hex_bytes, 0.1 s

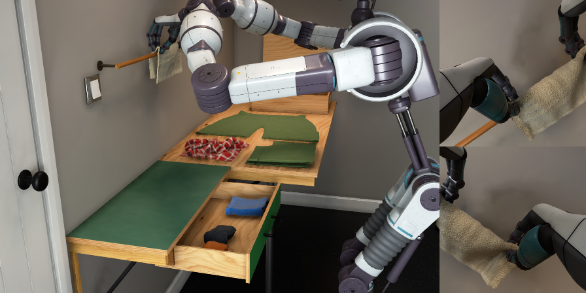R -184 209 2081, -41 91 6, -90 -42 12, 4, tips 22 47 152, 30 71 154, 5 70 155. L -238 208 1892, -39 90 19, 82 43 -38, 3, tips 22 -46 153, 29 -69 155, 6 -69 154. Base. Camera 1491, -1 31 95, 100 2 0

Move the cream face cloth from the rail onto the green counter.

8018037F0800800800FFF8008008008008008008008008008017F97F1800800800FFF800800800800800800800800800800800800
